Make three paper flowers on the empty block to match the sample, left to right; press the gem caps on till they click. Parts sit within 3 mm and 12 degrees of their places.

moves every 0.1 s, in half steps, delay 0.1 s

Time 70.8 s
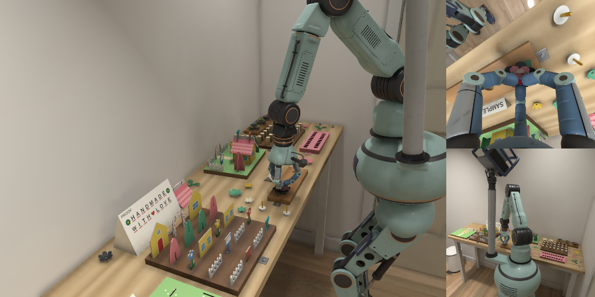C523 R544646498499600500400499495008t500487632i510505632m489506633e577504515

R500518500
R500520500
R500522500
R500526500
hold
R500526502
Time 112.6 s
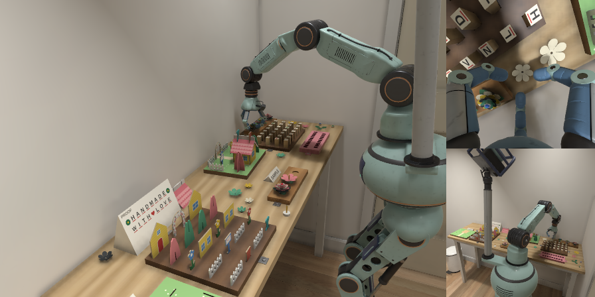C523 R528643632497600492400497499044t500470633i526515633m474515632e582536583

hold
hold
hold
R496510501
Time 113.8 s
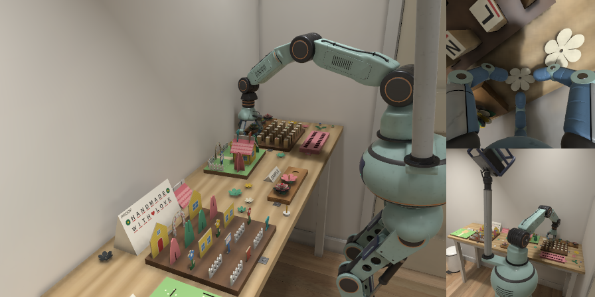C523 R525655633496600492400496500044t500470633i526515633m474515632e579547585

R500504500t500502500i497498500m503498500
Rt500500499i499499499m501499499
Ri500500498m500499498
Rt500503499i498499499m502498499
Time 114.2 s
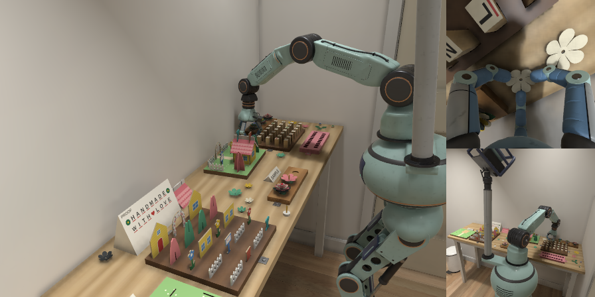C523 R525656633496600493400496500035t500475633i522512633m478513633e579548585

Rm502498499
R500498500
R500490500
R500476500
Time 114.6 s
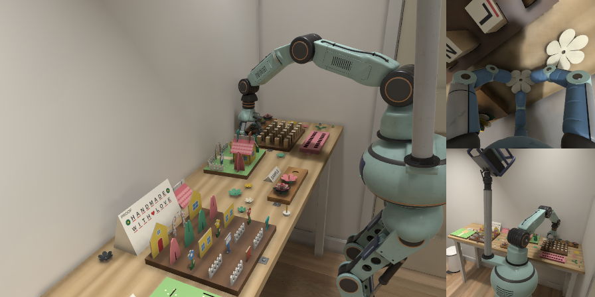C523 R525655633496600492400496500033t500476632i521512632m479512632e579547585

R500458500500498500500
R503446496500496500500
R514444484500490500500
R524446471500484500500
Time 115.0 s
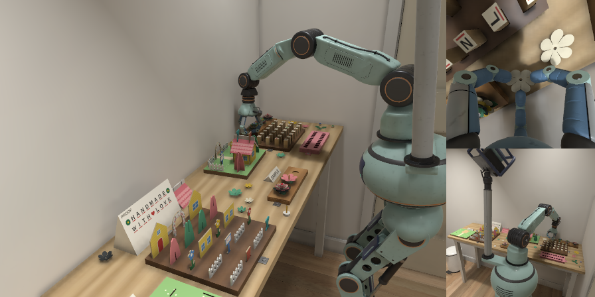C523 R525648633496600493400496499033t500476633i521512632m479512632e580542584

R538454449502480500500
R549460429502478500500
R553468414502474500500
R550476407502474500500
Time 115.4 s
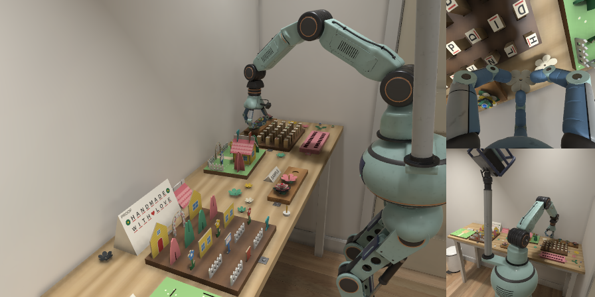C523 R533637623496600493401495485033t500476633i521512632m479512632e585524577

R546484403502474500500
R543490400502474500500
R537494396502474500500
R531498395502474500500
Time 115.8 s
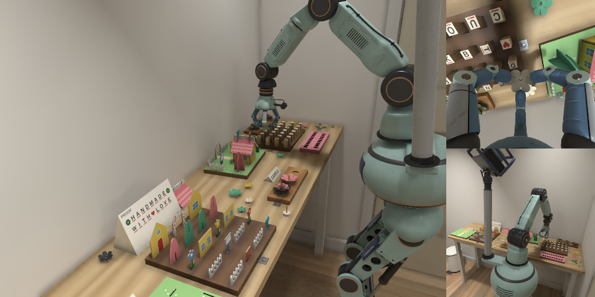C523 R543633601497600495406495465033t500476633i521512632m479512632e591508565

R525500394500474498500
R516502393500474498500
R510506392502474500500
R506508390502474500500
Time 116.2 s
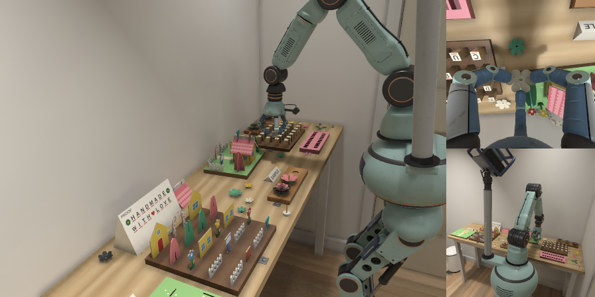C523 R549633578498600496415496447033t500476633i521512632m479512632e593500553

R500508391500474500500i499498499m501498500
R494508392500474500500
R490510390500474498500
R488510391502474498500
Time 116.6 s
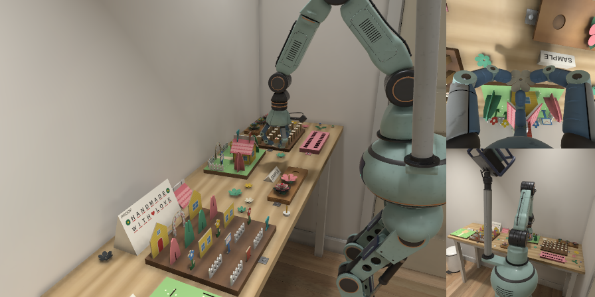C523 R549635554498600498428497431033t500476633i521512632m478512632e592497542

R486512393502474500500
R488512393500474500500
R493510402500476500500
R497506418500480500500
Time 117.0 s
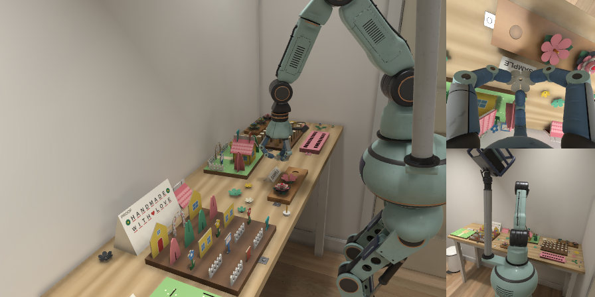C523 R546637530500600500443500418033t500476633i521512632m478512633e588498531

R500504439498484500500i498499499m503499499
R503504459498490500500
R502502482
R501500494
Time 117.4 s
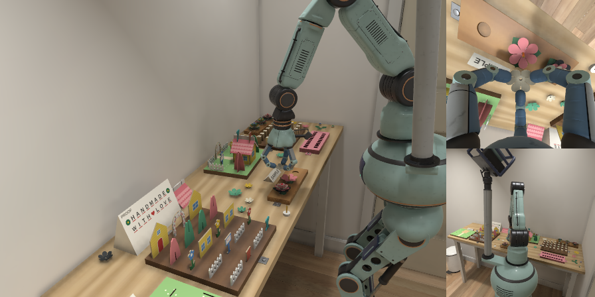C523 R546639516499600500453500412033t500476633i521512632m479512632e586499523

hold
hold
R512502502
R525506503
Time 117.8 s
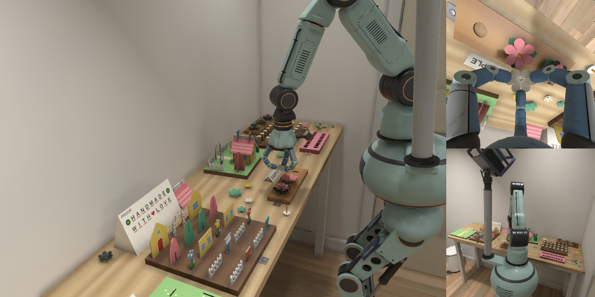C523 R546639516499600500453499412033t500476633i521512632m479512632e586499523

R533510504500498500500
R531514504
R520518501
R508518501
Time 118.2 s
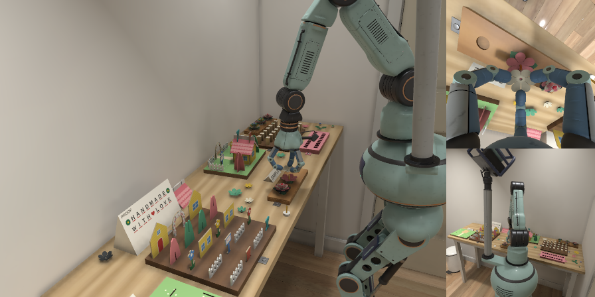C523 R552641516499600500454499411033t500476633i521512632m479512632e587498523

R500516500
R500514500
R500514500
R500514500
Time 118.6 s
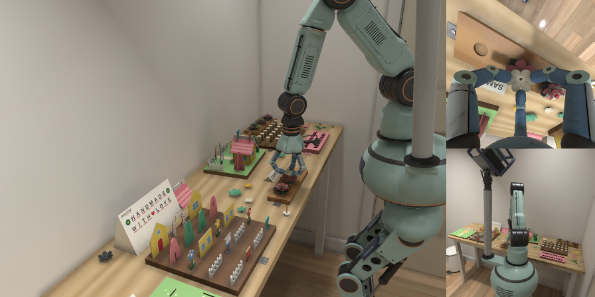C523 R553644516500600500454499411033t500476633i521512632m479512632e584500523

R500516500
R500516500m501499499
Rt500501500i499500500m500499500
Rt500499500i501501500m499501500
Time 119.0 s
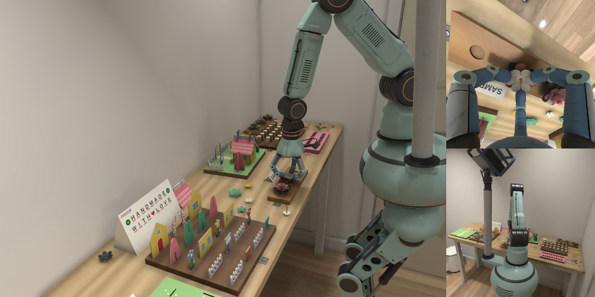C523 R553648516500600500454499411033t500476633i521512632m479512632e581503523

Rt500496500i503502500m497502500
Ri504502500m497502500
Rt500496500m497502500
Rt500498500m498501500
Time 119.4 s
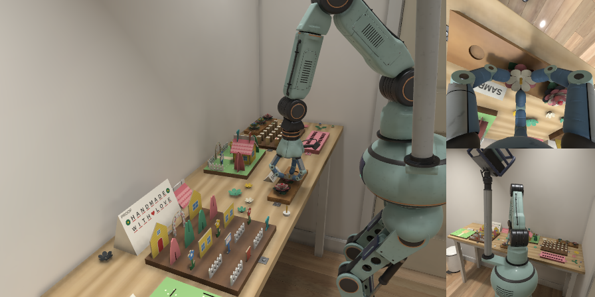C523 R553648516499600500454499411038t500473633i523514632m477514633e581503523

hold
hold
hold
R500490500
R500480502t500502500
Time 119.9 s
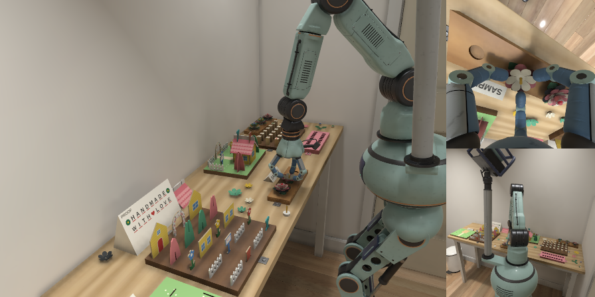C523 R553648516500600500454499411042t500471633i525515632m475515633e581503523

R501476508500504500500t500504499i497498499m503498499
R501476520500510498500t500502500i498499500m502499500
R501478540500514498500t500502499i497498499m503498499
R502484560500520500500t500499500i500500501m500500501
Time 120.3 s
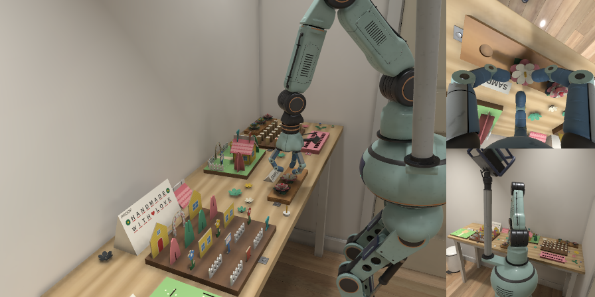C523 R553642520500600499450500414038t500474632i523513632m477514632e585499525

R502488578502526500500t500500501
R504490592502530500500t500500501
R502490596500532500500
R503494598500534500500
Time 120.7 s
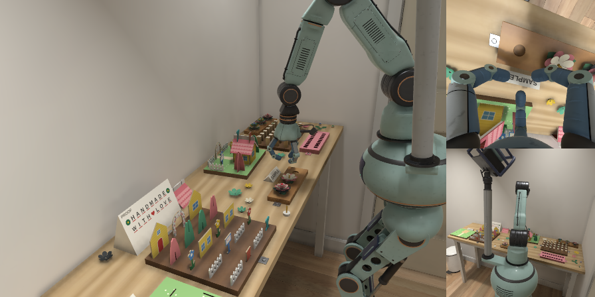C523 R554640537500600500433500426038t500474633i523513633m477514633e589497533

R503498600502534500500
R505504598502532500500
R502508596502532500500
R504514594502532500500
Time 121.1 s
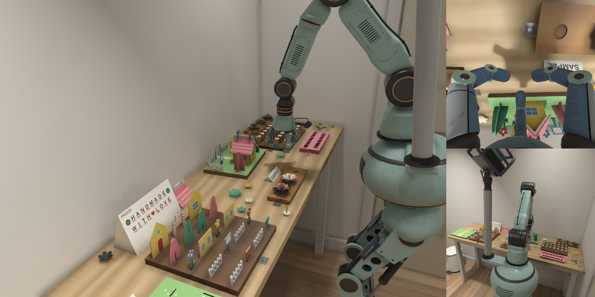C523 R555640559500600499417499445038t500474633i523513633m477514633e591498544

R503518582502528500500
R503520568502522500500
R502516548502516500500
R502512530500512500500
